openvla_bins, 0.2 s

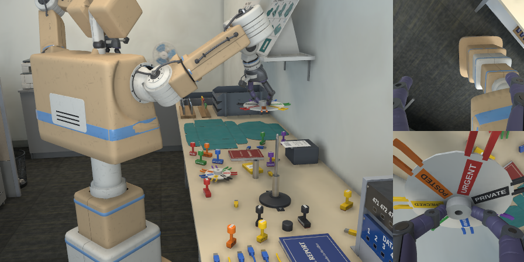R 247 -111 1403, 34 77 53, -66 -20 72, 28, tips 0 -22 145, 0 23 146. L -343 -246 1579, 2 96 29, 77 17 -62, 126, tips 0 75 146, 0 -74 147. Base. Camera 635, -3 -96 -29

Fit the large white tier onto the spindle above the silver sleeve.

129 129 127 129 128 128 27 128 128 128 128 128 128 129 128 127 128 128 128 255 128 128 128 128 128 128 102 104 112
